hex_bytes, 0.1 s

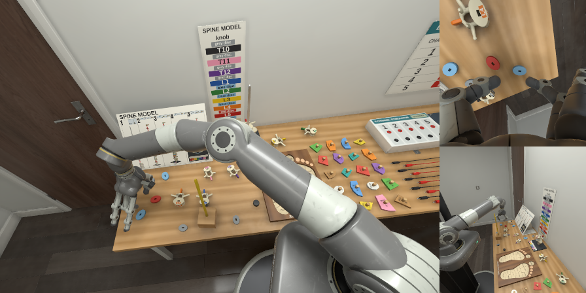R -387 754 354, -5 99 -12, -34 -13 -93, 48, tips 0 -36 163, 30 124 158, 0 36 168, -30 123 158. Base. Camera 858, -6 77 63, 100 8 0

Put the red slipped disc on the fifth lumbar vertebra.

7F67AF7ED82D81E71EAEC80081F7DC800800800800800800800800800800800800
